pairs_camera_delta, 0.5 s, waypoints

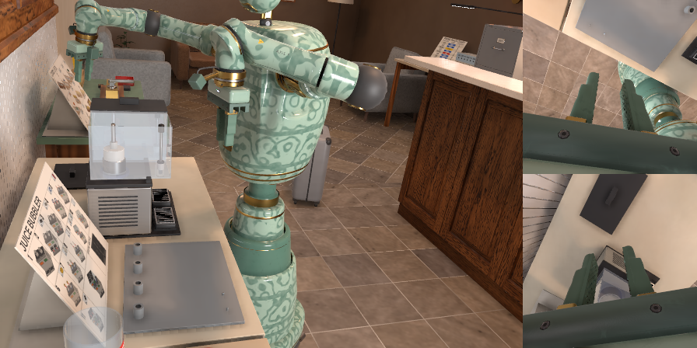R -597 -324 1568, -25 86 45, 48 -30 83, 30. L -81 -81 1040, -10 92 39, -50 -38 78, 26. Base. Camera 762, 10 -92 -38

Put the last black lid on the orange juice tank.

R: position x=-6 y=+51 z=+21 rotation rx=+0.0 ry=-0.4 rz=-0.2 | L: position x=-6 y=+51 z=+21 | base forward=+0 left=+0 turn_left=+0.1
